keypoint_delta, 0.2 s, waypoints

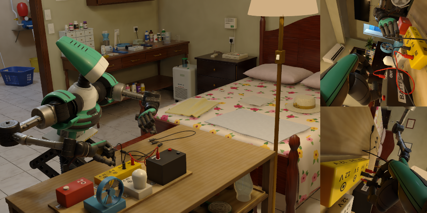R -220 718 1501, 84 54 -7, 9 -2 100, 2, tips 18 33 107, 19 55 109, 7 45 63, -10 44 55, -22 42 50. L -75 652 1636, 32 63 -71, 58 47 67, 11, tips 18 -28 106, 17 -65 108, 7 -43 74, -10 -40 66, -21 -39 60. Camera 815, -1 31 95, 100 5 0

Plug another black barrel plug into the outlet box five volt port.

R498514501503496509502495500t501511494i503488492m500500500r500500500l500500500 L500500500t500501500i500499500m500500500r500500500l500500500
